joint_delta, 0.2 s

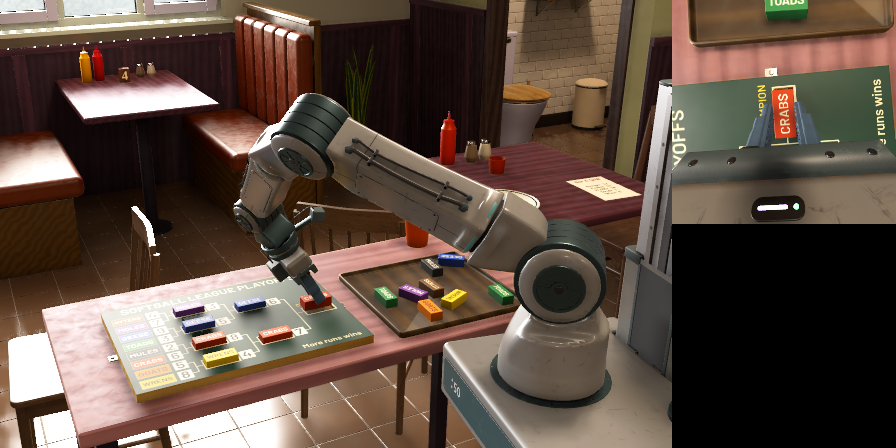R joints 31 62 -40 86 10 52 -74, 278 -506 51, -48 -9 -87, -18 98 -1, 24. Torso joints 436. Base. Camera 594 856 748, -24 -90 -37, -97 26 -1

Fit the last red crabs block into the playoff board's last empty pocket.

R504503502506500489497476 B500500500
